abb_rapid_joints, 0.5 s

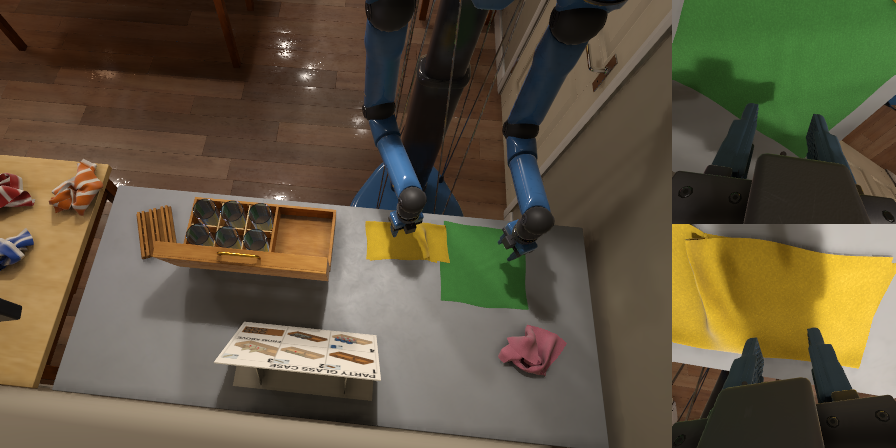R joints -21 -3 98 0 -95 -3, 393 -98 892, 0 0 -100, 40 -92 0, 44. L joints 2 3 101 0 -104 -66, 450 226 946, 0 0 -100, -90 -44 0, 48. Torso joints 825. Base. Camera 965 -260 2255, -39 -4 -92, -9 100 0
T_ROB_R: MoveAbsJ [-20.7,-3.4,98.2,-0.1,-95.0,-2.7], vmax, fine, tool0;
T_ROB_R: g_MoveTo 44.3;
T_ROB_L: MoveAbsJ [1.6,2.6,101.4,0.0,-104.1,-65.6], vmax, fine, tool0;
T_ROB_L: g_MoveTo 48.4;
Set_torso [825.3];
Set_base [0.0,0.0,0.0];

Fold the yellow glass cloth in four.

T_ROB_R: MoveAbsJ [-24.2,-0.3,92.5,-0.1,-92.4,18.5], vmax, fine, tool0;
T_ROB_L: MoveAbsJ [6.7,3.8,98.7,-0.4,-102.4,-87.5], vmax, fine, tool0;
